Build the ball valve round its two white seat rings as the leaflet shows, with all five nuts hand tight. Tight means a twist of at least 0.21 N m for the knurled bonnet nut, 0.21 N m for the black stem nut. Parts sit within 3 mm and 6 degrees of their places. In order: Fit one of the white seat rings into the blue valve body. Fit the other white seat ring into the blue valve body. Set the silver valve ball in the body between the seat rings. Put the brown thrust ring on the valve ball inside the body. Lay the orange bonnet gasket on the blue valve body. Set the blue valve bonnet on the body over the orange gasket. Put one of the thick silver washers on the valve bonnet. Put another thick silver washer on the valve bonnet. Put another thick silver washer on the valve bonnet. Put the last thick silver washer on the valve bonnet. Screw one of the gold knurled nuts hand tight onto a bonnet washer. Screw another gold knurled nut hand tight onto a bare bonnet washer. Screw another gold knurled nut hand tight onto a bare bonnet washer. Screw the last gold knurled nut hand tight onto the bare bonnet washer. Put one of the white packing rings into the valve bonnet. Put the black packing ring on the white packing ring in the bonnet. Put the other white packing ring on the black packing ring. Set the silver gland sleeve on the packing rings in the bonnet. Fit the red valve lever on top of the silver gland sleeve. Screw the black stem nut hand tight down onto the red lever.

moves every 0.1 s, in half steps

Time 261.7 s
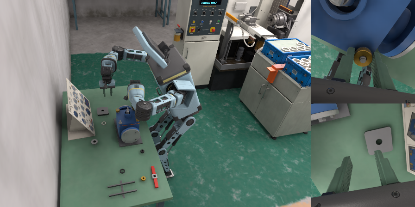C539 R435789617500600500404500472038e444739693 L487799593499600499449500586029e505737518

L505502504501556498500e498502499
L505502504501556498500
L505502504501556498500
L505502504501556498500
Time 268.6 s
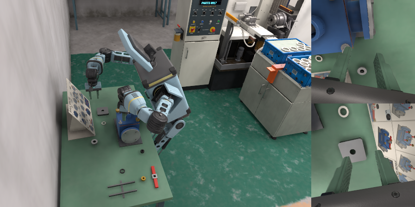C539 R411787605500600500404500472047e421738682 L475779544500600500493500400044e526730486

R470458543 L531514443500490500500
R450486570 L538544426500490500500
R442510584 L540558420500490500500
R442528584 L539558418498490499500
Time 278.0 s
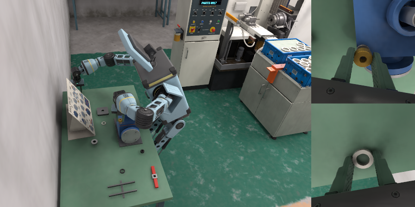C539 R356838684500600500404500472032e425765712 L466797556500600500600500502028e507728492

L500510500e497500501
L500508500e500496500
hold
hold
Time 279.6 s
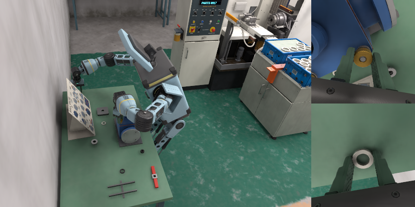C539 R356838683500600500404500472032e425765712 L466798556500600500449500414029e507732491

L497502501500606500500
L499502502499606502500
L499502502499606502500e500502500
L499502502500606500500
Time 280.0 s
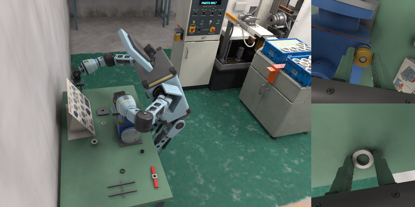C539 R356838683500600500404500472032e425765712 L466798555500600500402500478029e507733491

L499502504500606500500
L499502502499606502500e497506501
L499502502502606501500
L501502503500604500500
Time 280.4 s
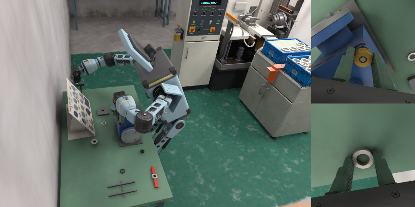C539 R356838684500600500404500472032e425765712 L466798555500600500417500555029e507734490

L501502503499604502500e497506501
L501502503500606500500
L501502503500606500500e501504498
L501502503500606500500
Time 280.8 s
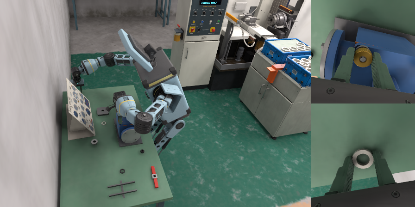C539 R356838683500600500404500472032e425765712 L465798556500600500482500598029e506736490

L501502503500606500500
L502502501500606500500e503504497
L502502501500606500500
L502504501500594500510
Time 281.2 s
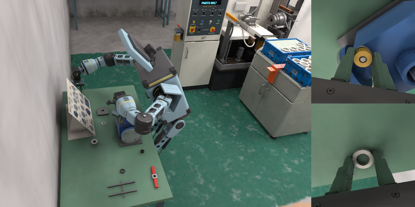C539 R356838684500600500404500472032e425765712 L465799556500600500558500581029e506737490

L502502501500538500509
L500502500500474500500e499492502
L500500500500430500500
L500500500500406500500
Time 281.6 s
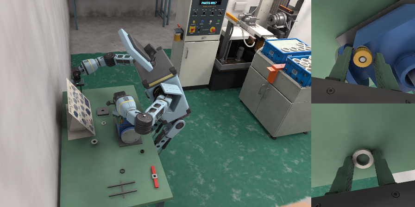C539 R356838684500600500404500472032e425765712 L466799556500600500536500593038e506737490

L500500500501398498500
L500500500501398498500e500492500
L500500500500398500500
L500500500500398500500
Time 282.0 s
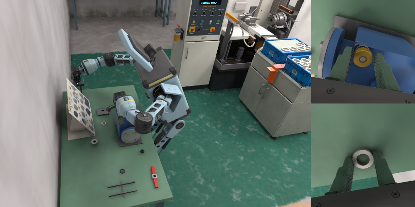C539 R356838684500600500404500472032e425765712 L466799556500600500459500591038e506736490

L500500500500398500500e500492500
L500500500500398500500
L500500500500398500500
L500500500501398498500e498496499
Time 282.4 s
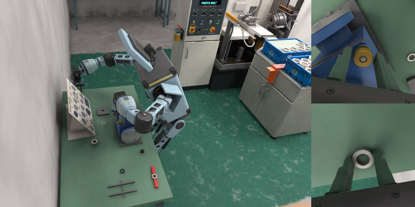C539 R356838684500600500404500472032e425765712 L466799556500600500407500536038e506735490

L500500500503398499500
L500500500500398500500e504490499
L500500500500398500500
L499498502500398500500
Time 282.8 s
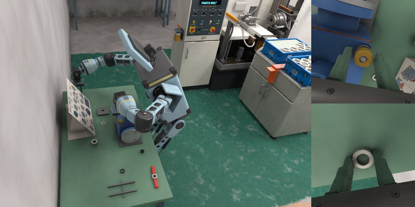C539 R356838683500600500404500472032e425765712 L466799556500600500408500460038e507734491

L500500500501398498500e499494502
L500502500501398498500
L500500500500398500500e499490504
L500500500500398500500
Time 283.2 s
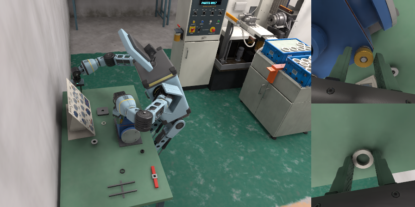C539 R356838684500600500404500472032e425765712 L466799556500600500463500407038e506732491

L500500500502398501500
L500502500502398501500e501494503
L500500500500398500500
L500498500501398498500
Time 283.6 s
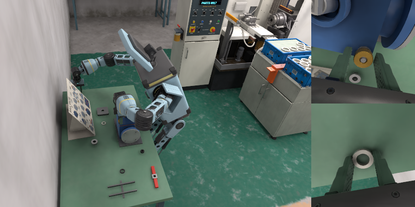C539 R356838684500600500404500472032e425765712 L466799556500600500540500408038e507731491

L500498500501398498500e502490501
L500500500500398500500
L500500500500398500500
L500500500502398501500e504490501
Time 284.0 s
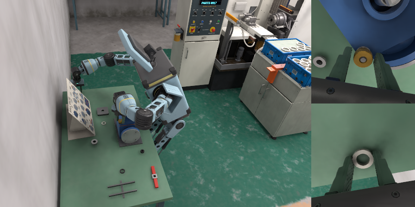C539 R356838684500600500404500472032e425765712 L466799556500600500593500463038e507730492

L500500500502398501500
L500500500500404500500
L500500500501440498500
hold
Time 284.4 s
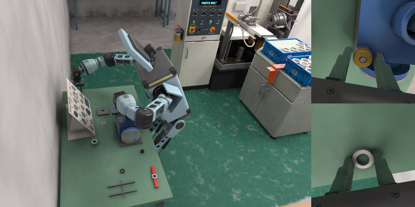C539 R356838683500600500404500472032e425765712 L466799556500600500598500518038e507728492

L500500500500498500500
hold
L500500500500504500487
L500500500500524500500
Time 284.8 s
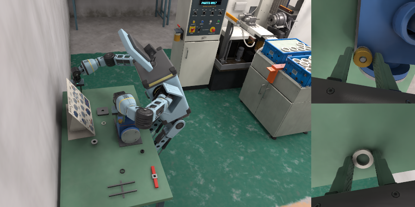C539 R356838684500600500404500472032e425765712 L466799556500600500599500514029e507728492

L500500500500548500500
L500500500500574500500e500500500
L500500500499592502500
L500500500499600502494
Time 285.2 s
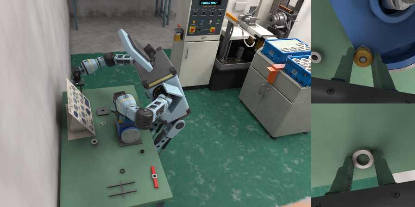C539 R356838684500600500404500472032e425765712 L466799556500600500590500456029e507729492

L500500500500602500500e498508499
L500500500500602500500
L500500500499602502500e500504500
L500500500499602502500
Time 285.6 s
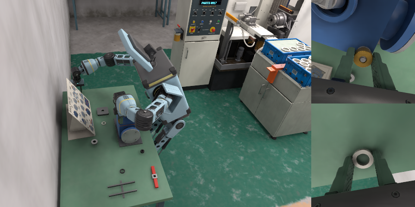C539 R356838684500600500404500472032e425765712 L466799556500600500533500406029e507731491

L499500502500604500500
L499500502500604500500e498504499
L499500502499602502500
L499500502499602502500
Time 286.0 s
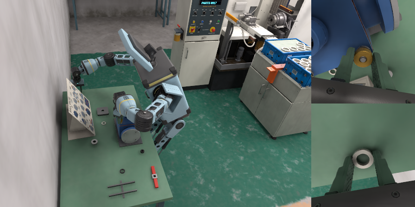C539 R356838683500600500404500472032e425765711 L466799556500600500457500410029e507732491

L499500502500602500500e497504501
L499500502500602500500
L499500502499602502500
L499500502499602502500e500502500
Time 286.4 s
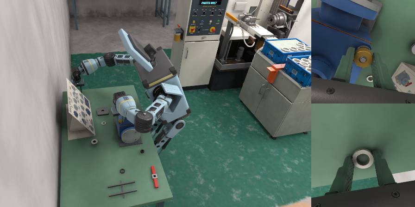C539 R356838683500600500404500472032e425765712 L466799556500600500406500467029e507734490

L499500502499602502500
L499500502499604502500
L499500502499604502500e498506499
L499500502500602500500
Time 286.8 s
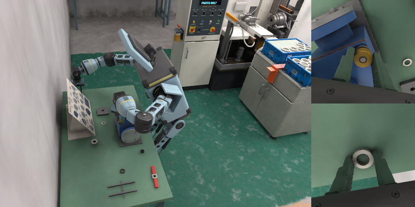C539 R356838683500600500404500472032e425765712 L466799556500600500410500543029e506735490

L499502502500602500500e498502499
L499500502501602503500
L501502503500602500500
L501502503500602500500e498506499
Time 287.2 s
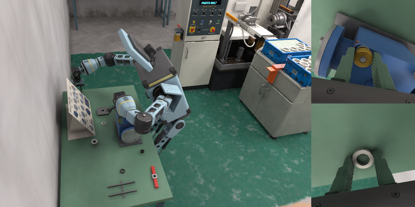C539 R356838683500600500404500472032e425765712 L466799556500600500467500594029e506736490

L501502503502602501500
L502502501500602500500e503502497
L500502500500602500500
L500502500500604500500
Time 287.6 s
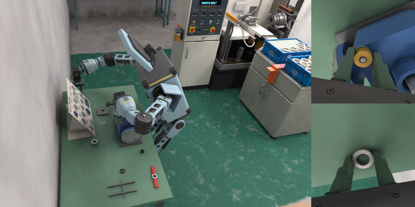C539 R356838684500600500404500472032e425765712 L466799556500600500543500590029e506737490

L500502500500592500510e501504498
L500500500500536500509
L500500500500472500500
L500500500500430500500
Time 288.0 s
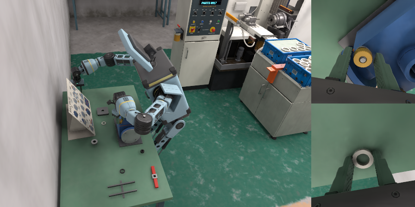C539 R356838684500600500404500472032e425765712 L466799556500600500552500585038e506737490

L500500500500408500500e499494502
L500500500500398500500
L500500500500398500500
L500502500500398500500e500494500
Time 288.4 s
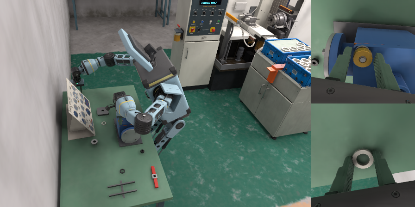C539 R356838683500600500404500472032e425765712 L466799556500600500479500598038e506737490

L500500500500398500500
L500498500500398500500
L500498500502398501500e502492501
L500500500502398501500
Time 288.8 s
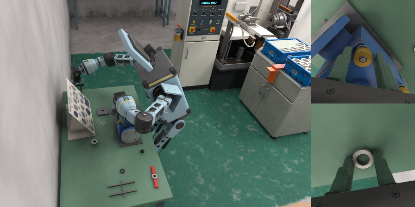C539 R356838684500600500404500472032e425765712 L466799556500600500416500554038e506735490

L500500500501398498500
L500502500501398498500e501490503
L500500500500398500500
L500500500500398500500
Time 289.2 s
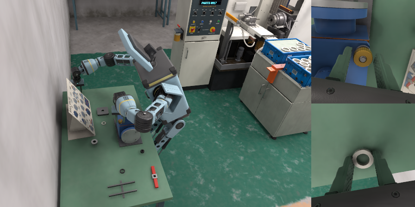C539 R356838684500600500404500472032e425765712 L466799556500600500402500479038e507734491

L500500500501398498500
L500500500501398498500e499494502
L500500500500396500500
L500500500500398500500e502490501
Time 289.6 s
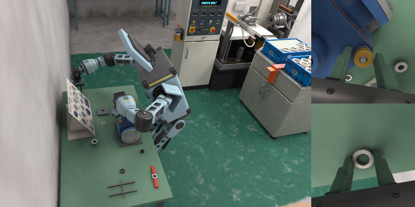C539 R356838684500600500404500472032e425765712 L466799556500600500446500416038e506733491

L500500500502398501500
L500500500500398500500
L502500501501398498500e499494502
L499500502501398498500
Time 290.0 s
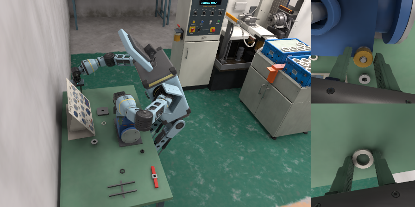C539 R356838683500600500404500472032e425765712 L466799556500600500521500402038e507731491

L500500500500398500500
L500500500500398500500e501488503
L500500500502398501500
L500500500502398501500
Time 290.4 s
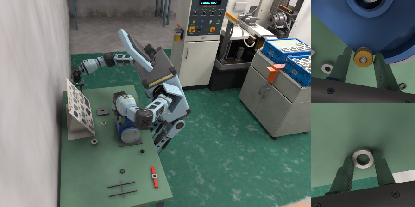C539 R356838684500600500404500472032e425765712 L466799556500600500584500445038e507730491

L500500500500398500500
L500500500500398500500e498488506
L500500500500404500500
L500500500501442498500
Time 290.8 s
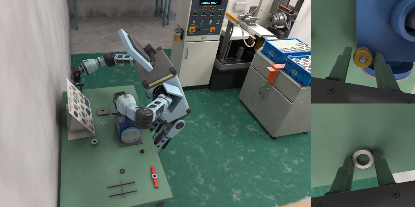C539 R356838684500600500404500472032e425765712 L466799556500600500599500514038e507728492

L500500500500480500500
hold
hold
L500500500500524500487
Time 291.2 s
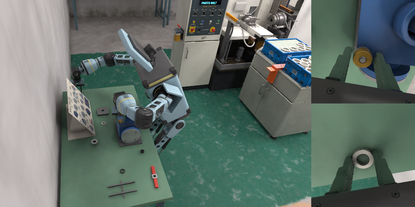C539 R356838684500600500404500472032e425765712 L466799556500600500599500515038e507728492

L500500500500550500500
L498500499500574500500
L500500500500594500500e500502500
L500500500500602500500
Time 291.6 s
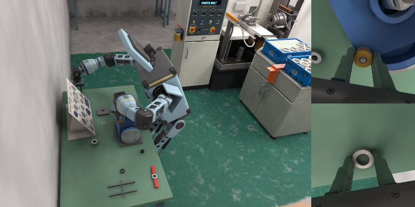C539 R356838683500600500404500472032e425765712 L466799556500600500590500456029e507730491

L500500500500602500494
L500500500500602500500e501504498
L500500500500604500500
L500500500499604502500
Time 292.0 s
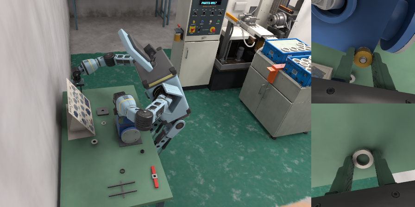C539 R356838684500600500404500472032e425765712 L466799556500600500541500409029e507731491

L500500500499602502500e500502500
L499500502499602502500
L499500502500602500500
L499500502500602500500
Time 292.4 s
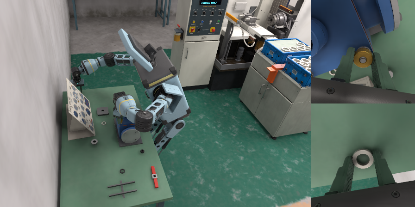C539 R356838683500600500404500472032e425765711 L466799556500600500456500410029e507732491

L499500502499602502500e500502500
L499500502499602502500
L499500502499604502500
L499500502499604502500e500504500
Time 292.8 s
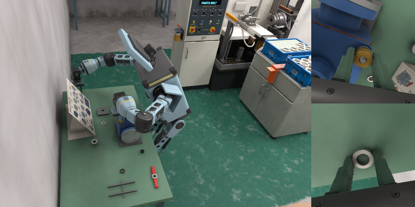C539 R356838683500600500404500472032e425765712 L466799556500600500405500468029e507734490

L499500502499602502500
L499500502499602502500
L499500502499602502500e498504499
L499500502499602502500
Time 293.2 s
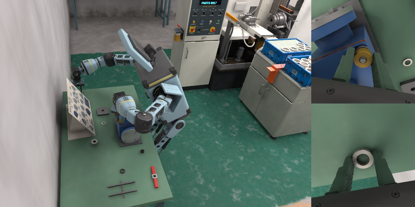C539 R356838683500600500404500472032e425765712 L466800556500600500410500544029e506735490

L499500502499602502500
L501500503500604500500e497502501
L501500503500604500500
L501500503500602500500
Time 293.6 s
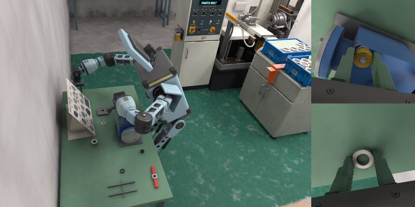C539 R356838683500600500404500472032e425765712 L466800556500600500468500595029e506736490

L501500503500602500500e501506496
L502500501500602500500
L502500501500602500500e503502497
L502500501500604500500
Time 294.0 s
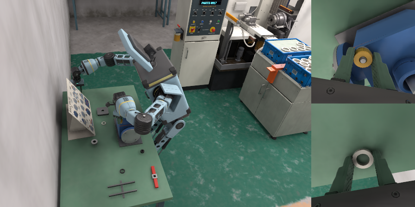C539 R356838684500600500404500472032e425765712 L466800556500600500544500590029e506737490

L502500501500592500510
L500500500500536500509
L500500500500474500500e499494502
L500500500500430500500
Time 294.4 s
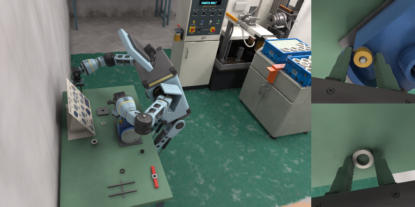C539 R356838684500600500404500472032e425765712 L466800556500600500554500584038e506737490

L500500500500406500500
L500500500500398500500e499494502
L500500500500398500500
L500500500500398500500
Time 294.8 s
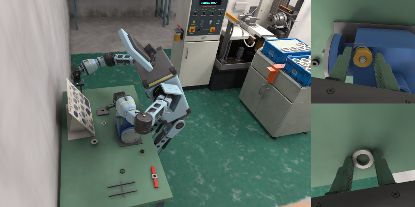C539 R356838684500600500404500472032e425765712 L466800556500600500489500599038e506736490

L500500500500398500500e500496500
L500500500500398500500
L500500500500398500500e500490500
L500500500502398501500
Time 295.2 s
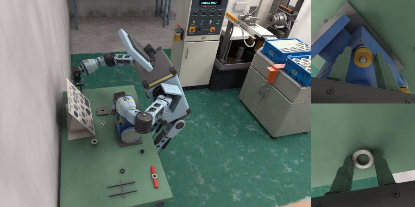C539 R356838684500600500404500472032e425765712 L466800556500600500417500555038e506735490

L500500500502398501500
L500500500501398498500e497494501
L500500500501398498500
L500500500500398500500e501492503
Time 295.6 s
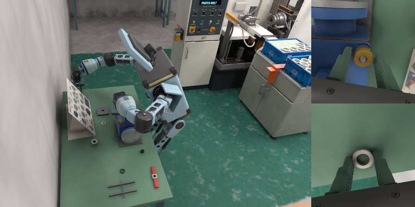C539 R356838684500600500404500472032e425765712 L466800556500600500402500480038e506734490

L500500500500398500500
L500498500501398498500e499492504
L500500500501398498500
L500500500500398500500
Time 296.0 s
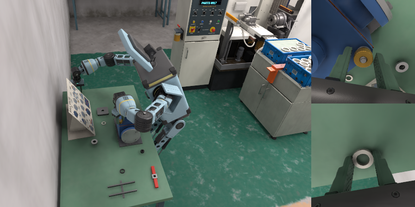C539 R356838684500600500404500472032e425765712 L466800556500600500444500417038e506733491

L500500500500398500500e502490501
L500500500502398501500
L500500500500398500500
L500502500501398498500e499492502
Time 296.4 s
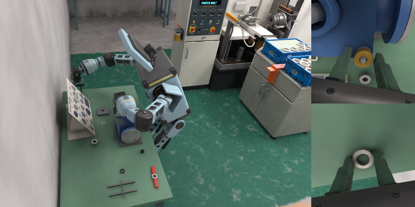C539 R356838683500600500404500472032e425765712 L466800556500600500519500402038e507732491

L499500502503398499500
L499498502500398500500
L500500500500398500500
L500500500500398500500e503492499
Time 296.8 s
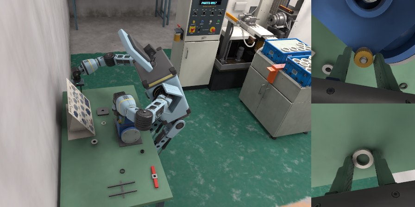C539 R356838684500600500404500472032e425765712 L466800556500600500583500444038e506731491

L500500500500398500500
L500500500500398500500e502490501
L500502500503404499500
L500498500500440500500
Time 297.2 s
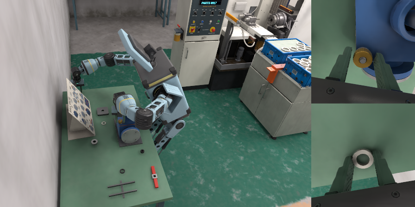C539 R356838684500600500404500472032e425765712 L466800556500600500599500513038e507729492

L500498500500480500500
L500500500
hold
L500500500500504500487
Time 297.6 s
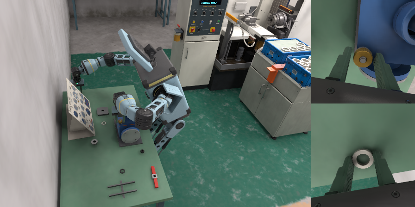C539 R356838684500600500404500472032e425765712 L466800556500600500599500516038e507729492

L500500500500524500500
L500500500500548500500e500500500
L500502500500572500500
L500502500499592502500
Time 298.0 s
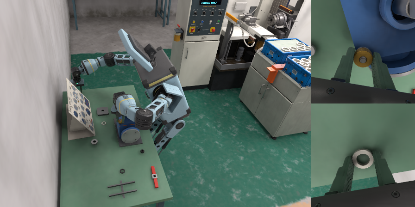C539 R356838684500600500404500472032e425765712 L466800556500600500596500473029e507730491

L500502500499600502494e500502500
L500500500500602500500
L500500500500602500500
L500500500499604502500
